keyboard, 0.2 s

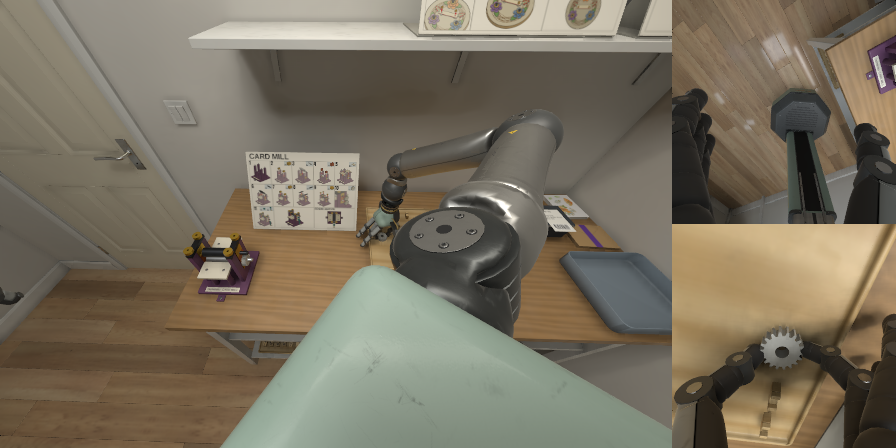R 180 680 550, -1 100 1, -96 -1 -29, 31, tips 0 -27 144, 23 89 140, 0 22 146, -23 89 140. L -550 331 85, 0 100 0, 59 0 81, 126, tips 0 76 145, 23 -74 147, 0 -74 147, -23 -74 147. Base. Head -54 48. Camera 703, 0 75 67, 100 0 0

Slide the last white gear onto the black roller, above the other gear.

R> r7 x15 index 0 -4 2 ring 0 -3 1
